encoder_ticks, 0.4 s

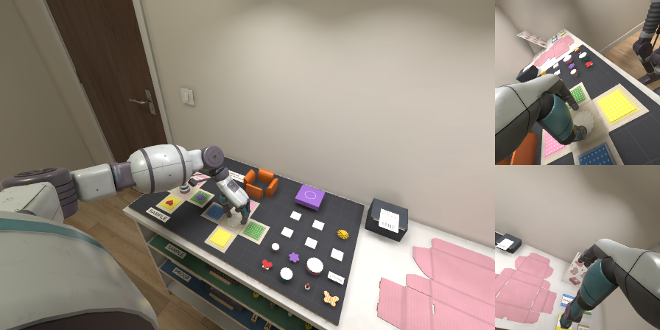R joints 80 70 -32 111 -107 94 -150, 631 -441 534, 0 0 -100, 100 0 0, 119, tips 21 -14 152, 30 130 154, 6 130 155. L joints 35 67 -34 91 104 -67 -78, 556 452 40, 0 0 -100, -17 99 0, 25, tips 21 -27 153, 22 -90 155, 9 -54 92. Torso joints 532. Base. Head 39 37. Camera 141 55 723, 62 51 -60, 63 -77 0
2963,2844,1686,3306,831,3123,342,119,21,-14,152,30,130,154,6,130,155,2445,2807,1662,3084,3237,1283,1166,25,21,-27,153,22,-90,155,9,-54,92,532,0,0,2048,2496,2470

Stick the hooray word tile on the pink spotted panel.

2963,2843,1686,3307,831,3123,342,119,21,-14,152,30,130,154,6,130,155,2446,2796,1658,3085,3225,1287,1174,25,21,-27,153,22,-89,155,9,-54,92,532,0,0,2048,2495,2470
